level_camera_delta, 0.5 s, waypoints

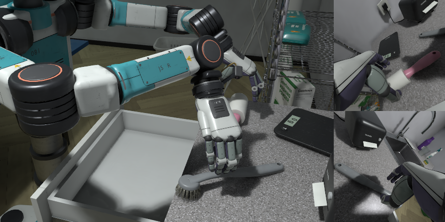R 117 446 548, 0 100 0, 32 0 -95, 45, tips 15 17 122, 21 78 123, 4 78 123, -12 78 120, -28 80 107. L 199 439 818, 0 100 0, -96 0 29, 81, tips 15 0 122, 21 -95 121, 4 -96 123, -12 -96 120, -28 -95 102. Camera 1433, 0 51 86, 100 1 0

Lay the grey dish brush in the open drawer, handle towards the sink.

R500529501500500500479t501511498i500494500m500495500r500496500l500496501 L500536500500501500487t500493500i500507501m500503500r500503500l500503501
